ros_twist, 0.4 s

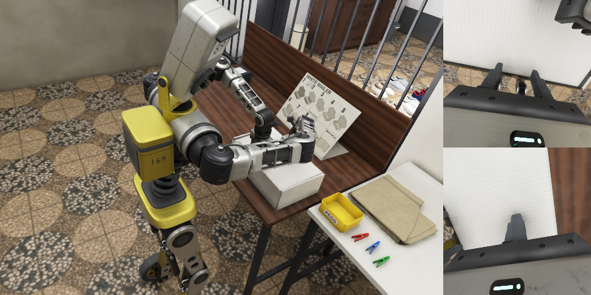R 558 1 913, 2 31 -95, 100 -2 1, 0. L 423 11 930, 10 0 -99, -1 -100 0, 60. Base. Camera -298 -746 1824, 43 63 -64, 86 -50 8

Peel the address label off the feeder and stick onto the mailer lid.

right_twist: {linear: {x: -0.002, y: -0.006, z: 0.036}, angular: {x: 0.00, y: 0.00, z: 0.00}}
right_gripper: {position: 0.000}
left_twist: {linear: {x: 0.000, y: 0.000, z: 0.000}, angular: {x: 0.00, y: 0.00, z: 0.00}}
left_gripper: {position: 0.060}
cmd_vel: {linear: {x: 0.000, y: 0.000}, angular: {z: 0.000}}
